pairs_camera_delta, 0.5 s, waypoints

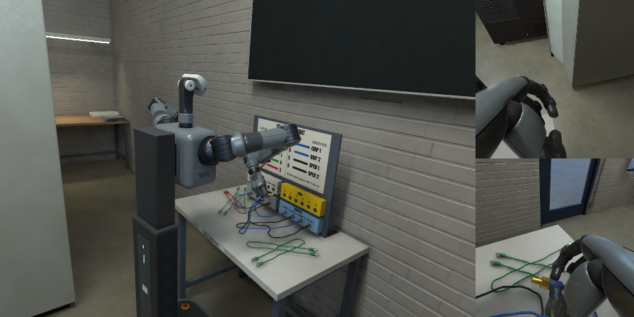R 152 198 1525, 46 86 22, -21 34 -92, 0, tips 17 33 107, 25 55 109, 6 45 63, -14 43 56. L -323 40 1918, -20 69 69, 73 -37 58, 8, tips 17 -29 107, 25 -64 108, 6 -43 74, -13 -40 67. Base. Camera 807, 6 -96 -27

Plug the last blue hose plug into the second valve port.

R: position x=+0 y=+0 z=+0 grip=-1 thumb thumb_x=+3 thumb_y=+8 thumb_z=-4 index index_x=-1 index_y=-8 index_z=-5 middle middle_x=+0 middle_y=+0 middle_z=+1 ring ring_x=+0 ring_y=+0 ring_z=+0 | L: position x=-1 y=+0 z=+0 grip=+1 thumb thumb_x=+0 thumb_y=+0 thumb_z=+0 index index_x=+0 index_y=+0 index_z=+0 middle middle_x=+0 middle_y=+0 middle_z=+0 ring ring_x=+0 ring_y=+0 ring_z=+1 | base forward=+0 left=+0 turn_left=+16.3
